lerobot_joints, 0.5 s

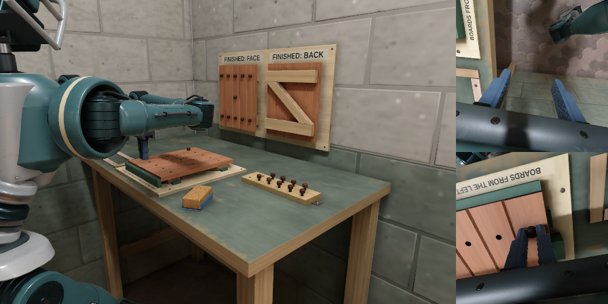R joints 85 23 -83 96 -94 95 -77, 448 -48 58, 0 0 -100, 50 87 0, 14. L joints 91 37 -77 131 -81 100 -32, 303 104 116, 1 0 -100, -80 61 0, 61. Torso joints 308. Base. Camera -482 -709 361, 91 32 -26, 33 -94 -1
{"right_j1.pos": 84.7, "right_j2.pos": 22.5, "right_j3.pos": -82.8, "right_j4.pos": 96.3, "right_j5.pos": -94.3, "right_j6.pos": 95.3, "right_j7.pos": -76.7, "right_grip.pos": 13, "left_j1.pos": 90.9, "left_j2.pos": 36.7, "left_j3.pos": -77.3, "left_j4.pos": 131.3, "left_j5.pos": -81.0, "left_j6.pos": 99.8, "left_j7.pos": -31.9, "left_grip.pos": 55, "t1.pos": 307.5, "forward.pos": 0.0, "left.pos": 0.0, "turn_left.pos": 0.0}

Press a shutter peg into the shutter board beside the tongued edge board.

{"right_j1.pos": 85.2, "right_j2.pos": 22.6, "right_j3.pos": -82.4, "right_j4.pos": 96.2, "right_j5.pos": -93.4, "right_j6.pos": 96.1, "right_j7.pos": -76.9, "right_grip.pos": 31, "left_j1.pos": 90.9, "left_j2.pos": 36.7, "left_j3.pos": -77.3, "left_j4.pos": 131.3, "left_j5.pos": -81.0, "left_j6.pos": 99.8, "left_j7.pos": -31.9, "left_grip.pos": 55, "t1.pos": 307.7, "forward.pos": 0.0, "left.pos": 0.0, "turn_left.pos": 0.0}
